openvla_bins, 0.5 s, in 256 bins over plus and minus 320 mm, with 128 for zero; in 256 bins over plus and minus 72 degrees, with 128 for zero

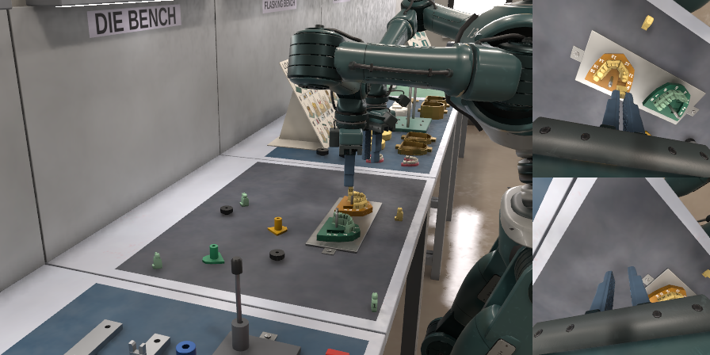R 258 -53 1395, 1 95 32, 54 27 -80, 22. L 181 5 1238, 1 94 33, -13 33 -94, 7. Base. Camera 1355, -1 -95 -33

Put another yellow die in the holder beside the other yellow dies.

128 128 128 128 128 128 51 128 131 129 127 128 127 0 128 128 128
